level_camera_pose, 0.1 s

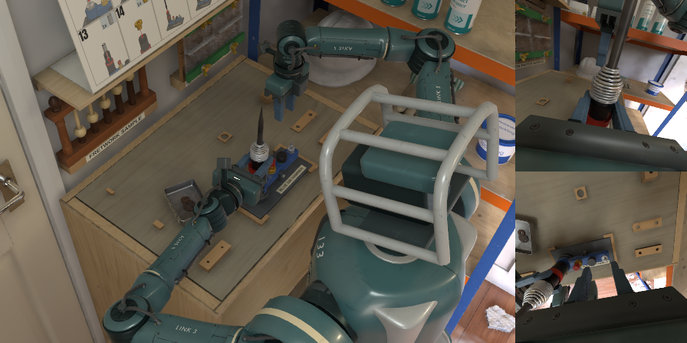R 102 1028 1070, 1 100 -1, 60 0 80, 36. L 47 1070 954, 51 8 86, 86 0 -51, 34. Base. Camera 2101, 3 76 65, 100 -4 0
R526757517501600499560500580036 L512768489551508586586500449034 B500500500

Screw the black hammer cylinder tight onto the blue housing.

L512767488576508564565500424026
